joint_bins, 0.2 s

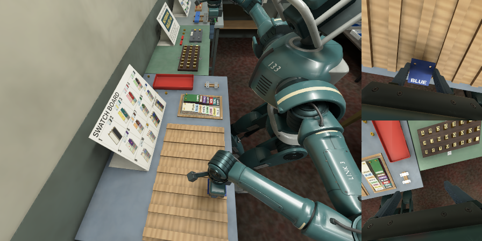R joints 124 80 -92 114 -70 116 -141, 332 -377 1088, 0 0 -100, -1 -100 0, 110. L joints 70 97 -81 130 -95 81 33, 293 392 869, 0 0 -100, -1 -100 0, 57. Torso joints 344. Base. Camera 361 584 1515, 12 -60 -79, -99 -13 -5

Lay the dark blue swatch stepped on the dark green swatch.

128 128 128 128 128 128 128 255 128 102 135 137 125 139 162 107 128 128 128 128
